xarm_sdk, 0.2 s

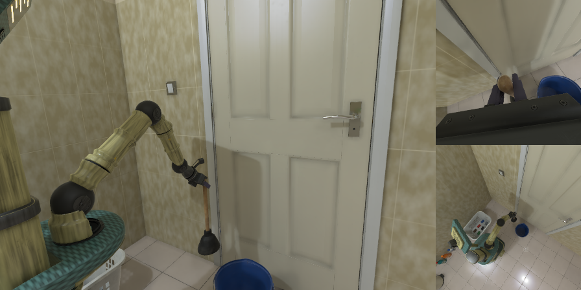R 704 -20 666, 71 -13 -69, -19 -98 0, 18. Camera -253 -737 1143, 82 54 -21, 54 -84 -5
arm.set_servo_cartesian([704.0, -19.7, 665.9, -179.7, -46.1, -11.1])
arm.set_gripper_position(139)

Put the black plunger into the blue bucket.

arm.set_servo_cartesian([686.9, -72.5, 677.5, -179.7, -46.1, -16.1])
arm.set_gripper_position(2)
